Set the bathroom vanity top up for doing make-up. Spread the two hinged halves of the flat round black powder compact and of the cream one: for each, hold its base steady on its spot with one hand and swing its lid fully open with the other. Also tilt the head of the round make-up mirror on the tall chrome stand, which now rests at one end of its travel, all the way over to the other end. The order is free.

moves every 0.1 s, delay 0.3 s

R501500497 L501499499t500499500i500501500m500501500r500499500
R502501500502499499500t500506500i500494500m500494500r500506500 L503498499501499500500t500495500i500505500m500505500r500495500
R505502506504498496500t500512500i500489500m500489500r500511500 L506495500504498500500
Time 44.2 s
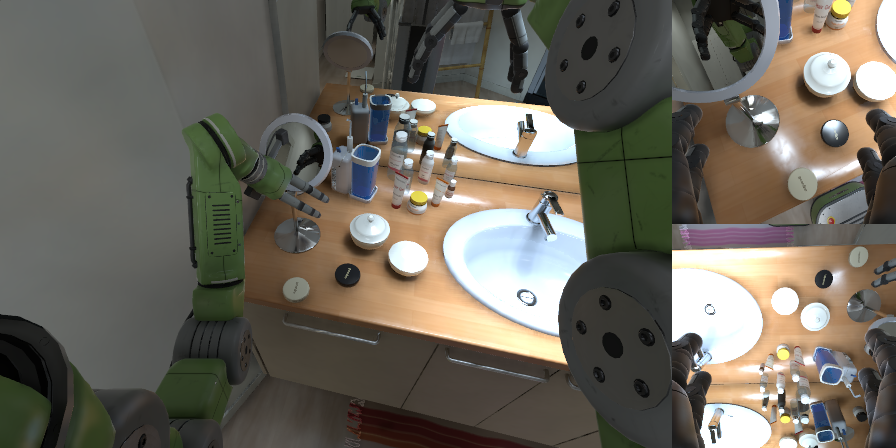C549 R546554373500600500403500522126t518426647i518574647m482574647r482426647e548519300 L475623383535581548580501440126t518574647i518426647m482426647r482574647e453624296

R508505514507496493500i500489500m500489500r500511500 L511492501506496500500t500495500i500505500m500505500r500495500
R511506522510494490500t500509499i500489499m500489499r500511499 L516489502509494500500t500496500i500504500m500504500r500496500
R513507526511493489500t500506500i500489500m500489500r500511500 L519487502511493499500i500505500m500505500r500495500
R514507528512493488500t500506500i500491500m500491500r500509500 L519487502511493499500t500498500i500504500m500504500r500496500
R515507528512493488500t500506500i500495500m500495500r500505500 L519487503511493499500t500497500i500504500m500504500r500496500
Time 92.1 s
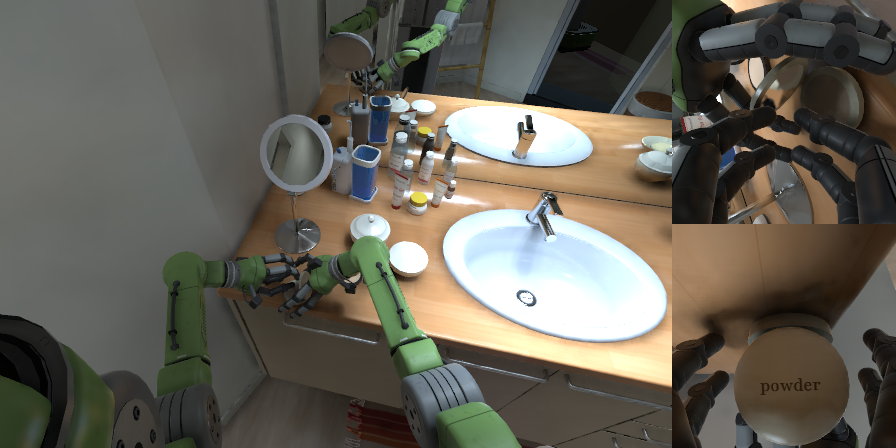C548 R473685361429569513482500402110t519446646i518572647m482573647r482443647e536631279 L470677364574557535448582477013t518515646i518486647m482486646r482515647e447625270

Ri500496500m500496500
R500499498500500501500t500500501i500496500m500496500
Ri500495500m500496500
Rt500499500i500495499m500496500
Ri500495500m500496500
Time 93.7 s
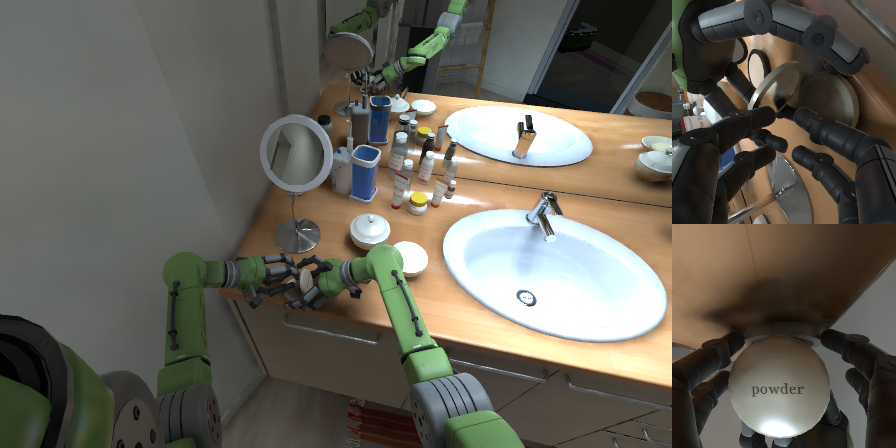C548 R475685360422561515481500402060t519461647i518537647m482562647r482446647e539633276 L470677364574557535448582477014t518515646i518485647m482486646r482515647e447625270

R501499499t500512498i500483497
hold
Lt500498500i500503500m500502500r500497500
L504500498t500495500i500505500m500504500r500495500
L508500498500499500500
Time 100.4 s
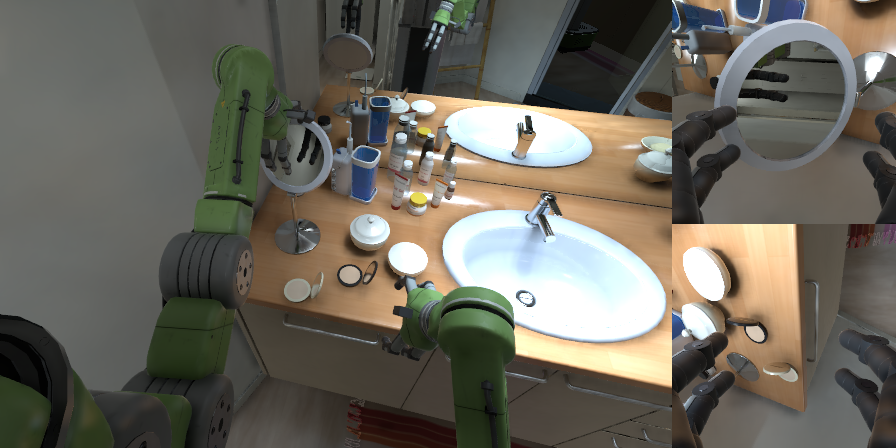C548 R530645321485586548472543414089t519448646i518552647m482552646r482448647e548641232 L471608414514582556480557420111t518580641i518454647m482454647r482579641e457590309

Lt500507496r500506497
Lt500507496r500506497
Lt500506496r500506497
L500499499t500505497r500505498
L500500499t500505496r500505497
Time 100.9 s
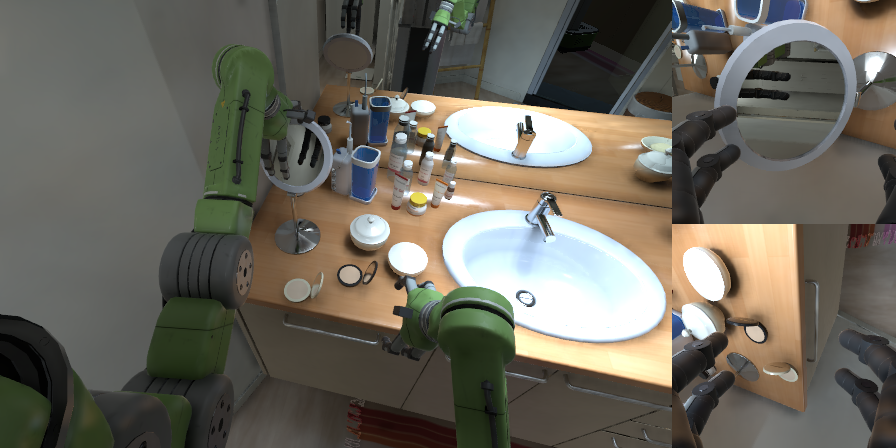C548 R530645321485586548472543414089t519448646i518552647m482552646r482448647e548641233 L471608414514582556480557420123t518592636i518454647m482454647r482589637e457590309

Lr500505497
Lr500505497
Lr500505497
Lt500499500r500505497
L501499503
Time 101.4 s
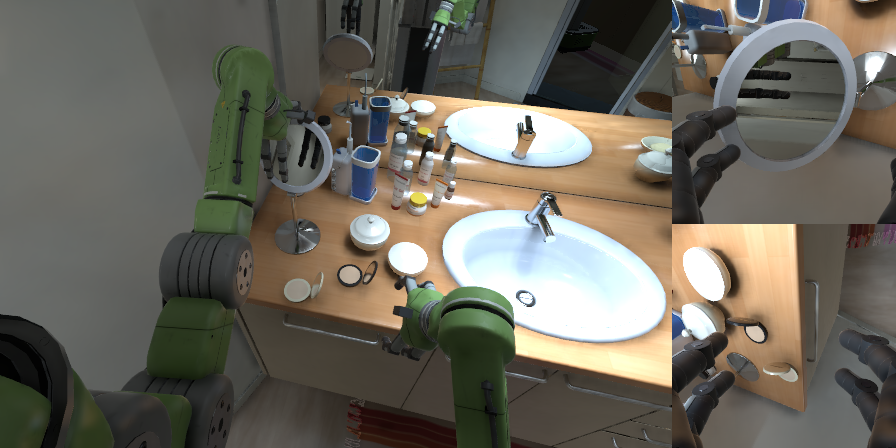C548 R530645321485586548472543414089t519448646i518552647m482552646r482448647e548641233 L471608414514582556480557420126t518600631i518454647m482454647r482598632e457591309

L503499509
L505498518t500499501r500501499
L507499526
L507501528r500503497
L506505525
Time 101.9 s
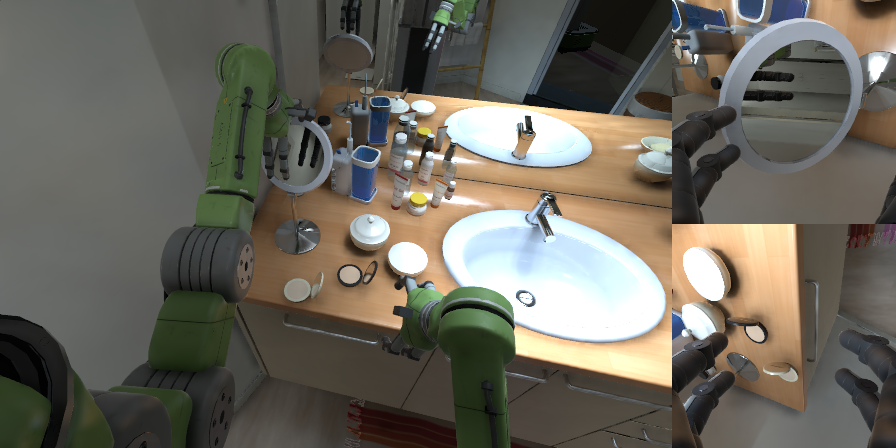C548 R530645321485586549472544414089t519448646i518552647m482552646r482448647e548641233 L471608417514582555480557420126t518599630i518454647m482454647r482602630e457589311

L505510516501500499500r500502498
L503514506
L500516499
L500517497
L499514494
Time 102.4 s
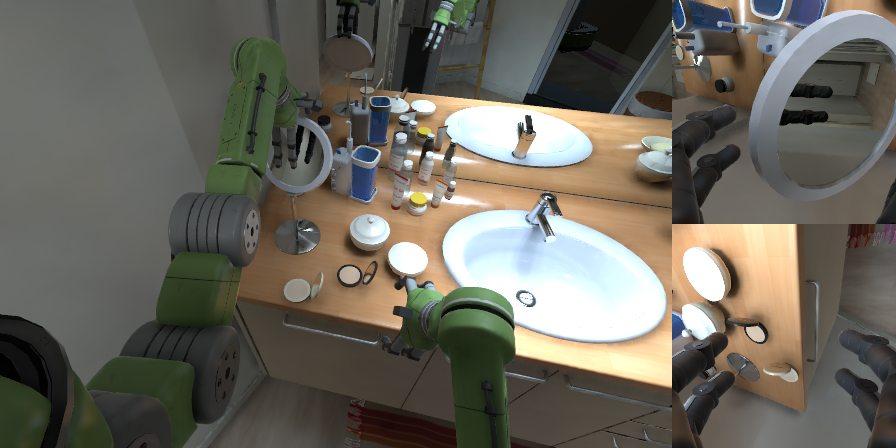C549 R529646321485586548472543414089t519448646i518552647m482552646r482448647e548641232 L474612429514582555480557420126t518599631i518454647m482454647r482603629e459583320

L498506489
L496497484
L496492480
L495490478
L495489478
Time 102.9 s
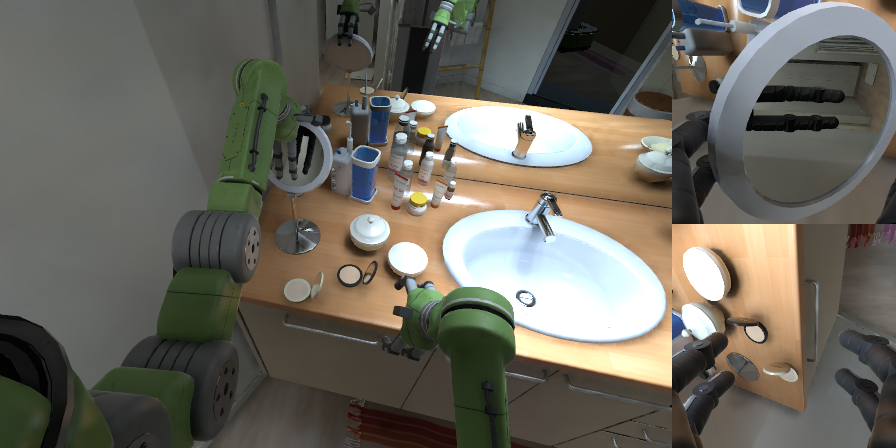C548 R530646321485586548472543414089t519448646i518552647m482552646r482448647e548641232 L473618426514582556481558421126t518598631i518453647m482453647r482603629e458589318

L495490478
L495492478
L495493478
L495494478
L495494477
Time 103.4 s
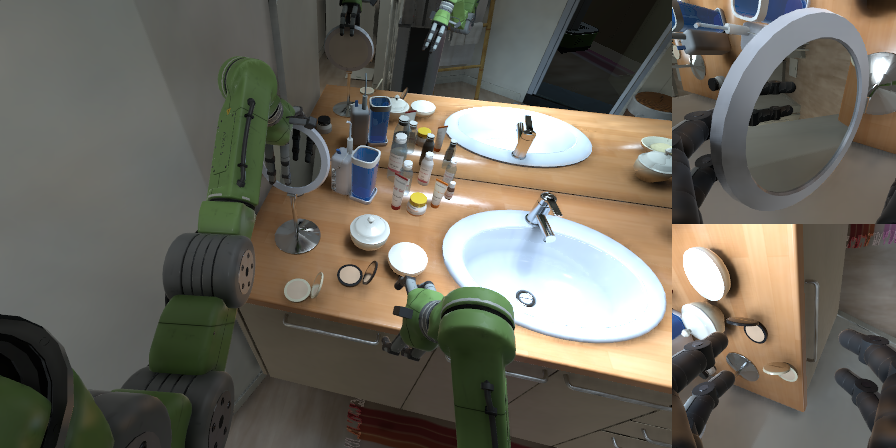C548 R530645321485586548473543414089t519448646i518552647m482552646r482448647e548641232 L471613416514582556481558421126t518598631i518452647m482452646r482603629e457592311

L495494476
L495495477
L495497477
L495499477e498511487
Re500498501 L495500477e498516488
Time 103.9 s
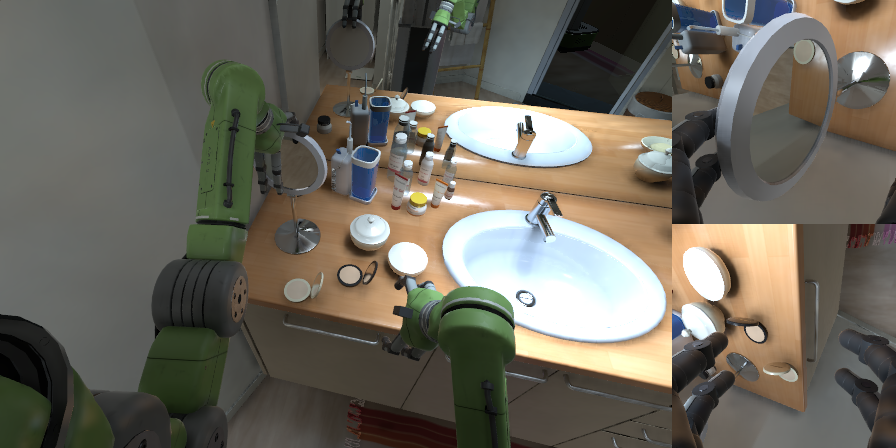C548 R530645321485586548472543414089t519448646i518552647m482552646r482448647e548641232 L468610404514582556480558421126t518598631i518453647m482453647r482603629e455595302

L494501477e498515489
L495501478e498512487
Re500498500 L495503480e498513490
L496502484e499510492
L498502488e499507494
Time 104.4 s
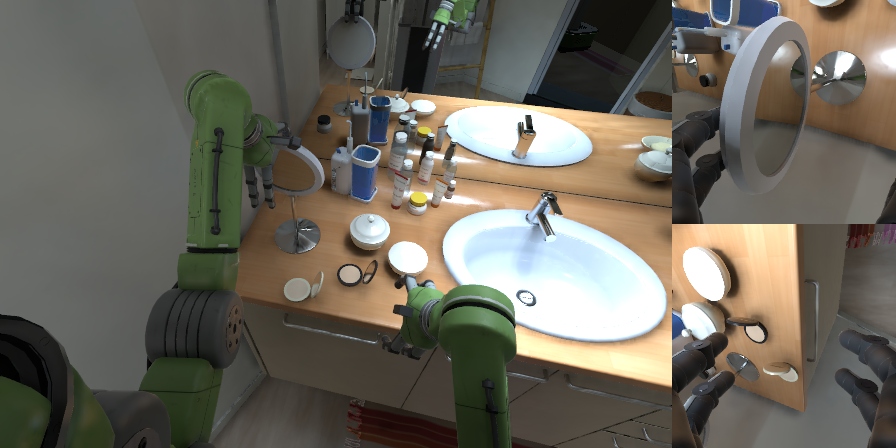C548 R530645321485586548473543414089t519448646i518552647m482552646r482448647e548640233 L465609393514582556481558421126t518598631i518453647m482453647r482603629e454600294

Re500501501 L499502491e500507498
L499501494
hold
hold
hold
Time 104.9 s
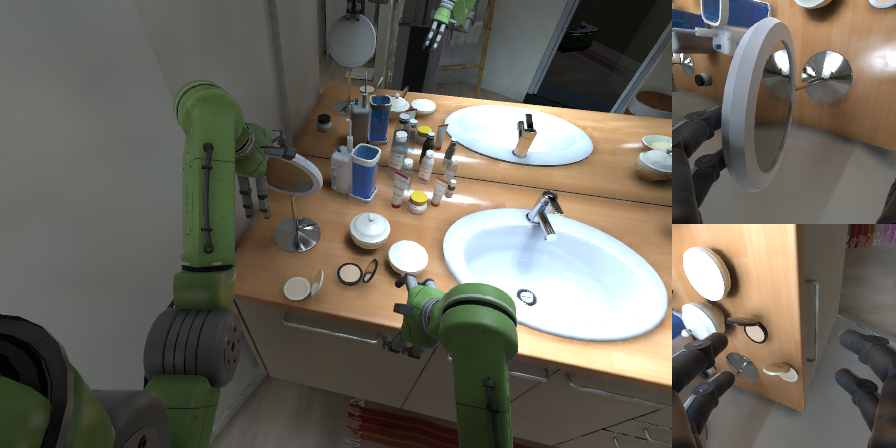C548 R530644321485586548473543414089t519448646i518552647m482552646r482448647e548639233 L464610387514582556480558421126t518598631i518452647m482452646r482603629e453605290

L500499500
L501497503
L502496505
L502493506
L501485502
L500477496
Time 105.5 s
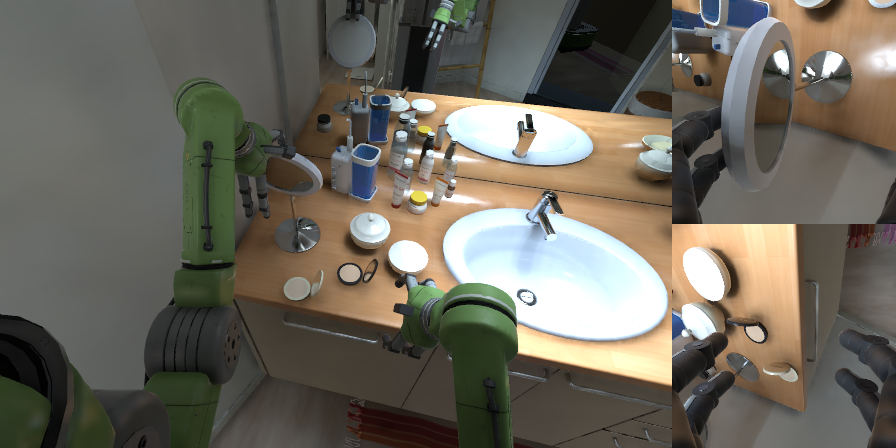C548 R530644321485586548472543414089t519448646i518552647m482552646r482448647e548639233 L464610388514582555480557420126t518598631i518452647m482452647r482603629e453605291

L498471490
L497470485501500500500
L495474477506500499500
L493481469511500498500
L491487462514500496500
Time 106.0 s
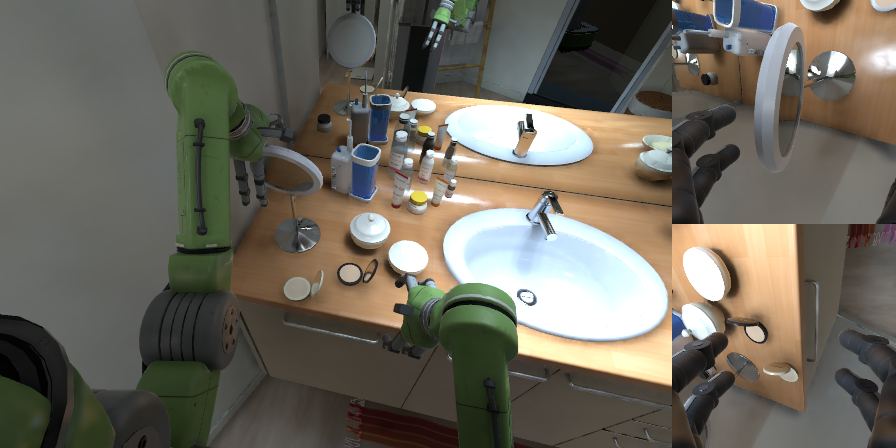C548 R530644321485586548472543414089t519448646i518552647m482552646r482448647e548639232 L463600387514582556480558421126t518598631i518453647m482454647r482603629e453599293

L490489460515501496500
L491492465513500497500
L494494474510500497500
L498498487
L500500496
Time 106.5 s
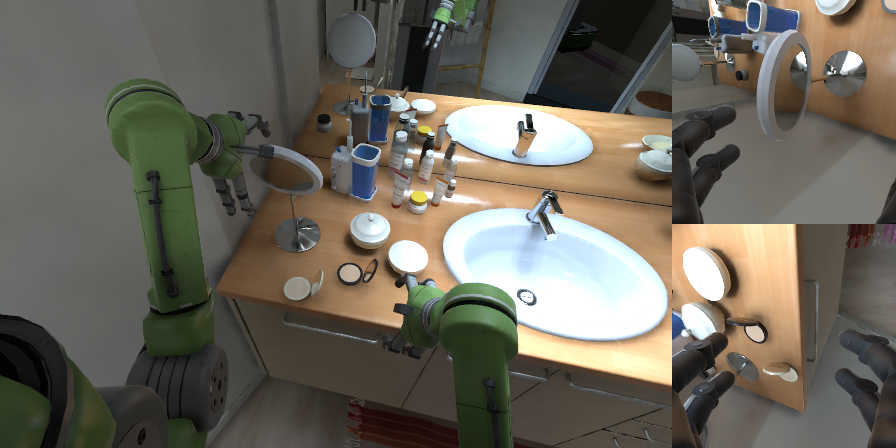C548 R530644321485586548473543414089t519448646i518552647m482552646r482448647e549639233 L459591371518567572484574435126t518598631i518453647m482454647r482603629e451607279

L501500500500500500500
hold
L500499498
hold
hold
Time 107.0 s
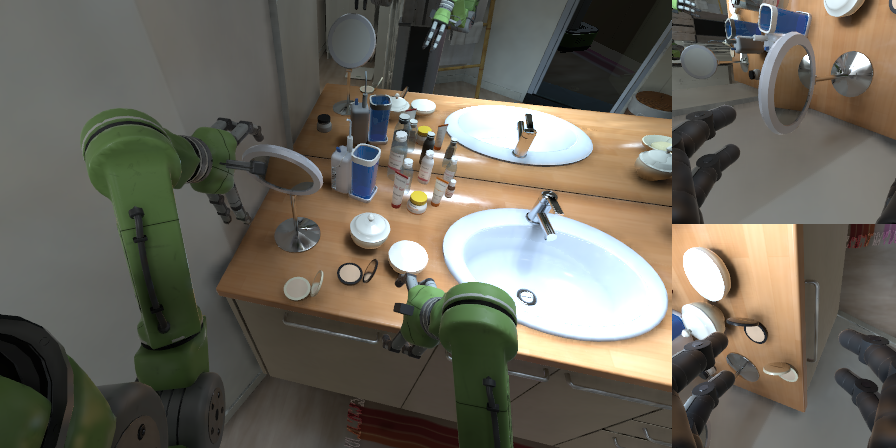C548 R530644321485586548472543414089t519448646i518552647m482552646r482448647e548639233 L458590366519561576485579440126t518598631i518453647m482454647r482603629e451612271

hold
hold
hold
hold
hold
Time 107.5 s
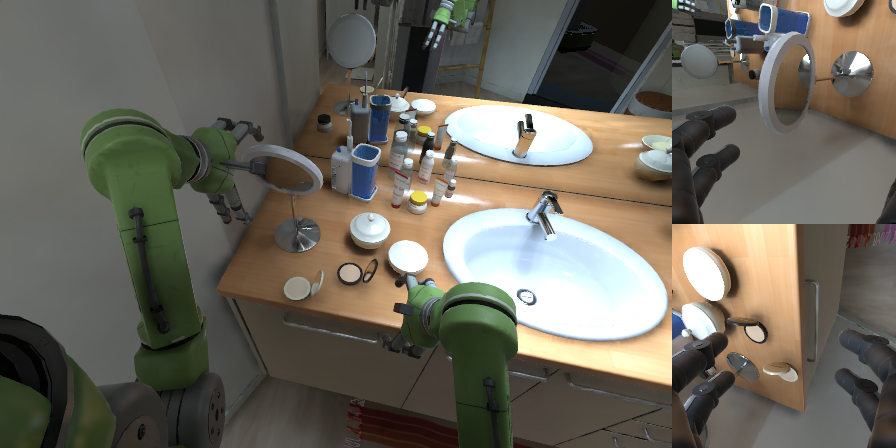C548 R530644321485586549472544414089t519448646i518552647m482552646r482448647e549639233 L458590366519561576485579440126t518598631i518453647m482454647r482603629e451612271

hold
hold
hold
hold
hold
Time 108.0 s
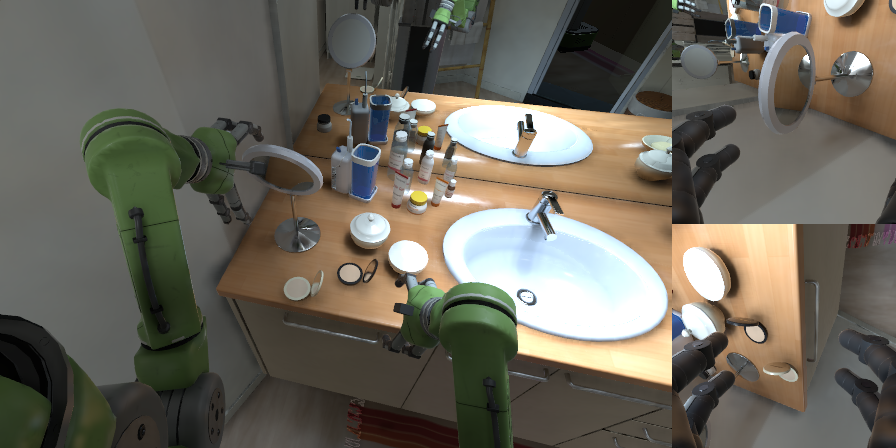C548 R530644321485586548472543414089t519448646i518552647m482552646r482448647e549639233 L458590366519561576485579440126t518598631i518453647m482454647r482603629e451612271

hold
hold
hold
hold
hold
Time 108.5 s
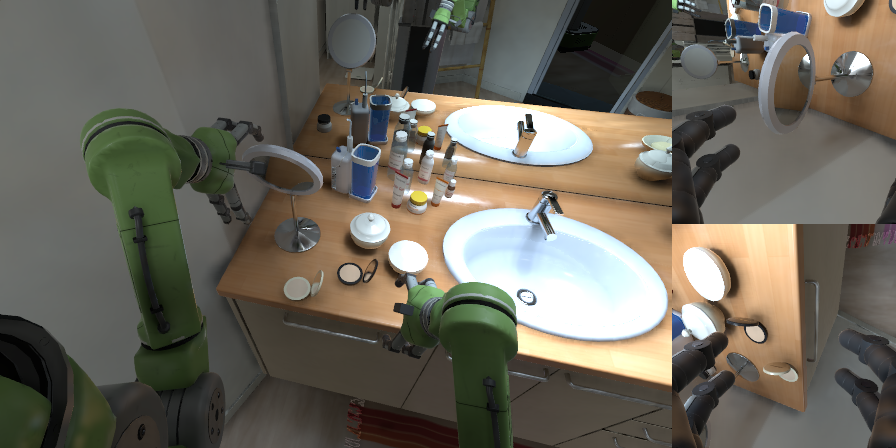C548 R530644321485586548472543414089t519448646i518552647m482552646r482448647e549639233 L458590366519561576485579440126t518598631i518453647m482454647r482603629e451612271

done
